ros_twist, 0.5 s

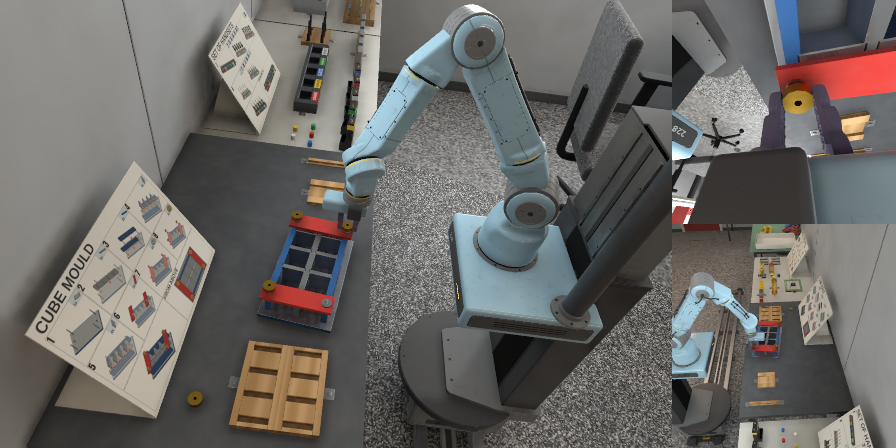R 459 36 94, 0 1 -100, 100 -8 0, 25. Base. Camera 511 857 928, -1 -70 -71, -99 -8 10

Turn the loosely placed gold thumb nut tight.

twist: {linear: {x: 0.015, y: 0.022, z: 0.000}, angular: {x: -0.01, y: 0.01, z: -2.16}}
gripper: {position: 0.000}
cmd_vel: {linear: {x: 0.000, y: 0.000}, angular: {z: 0.000}}
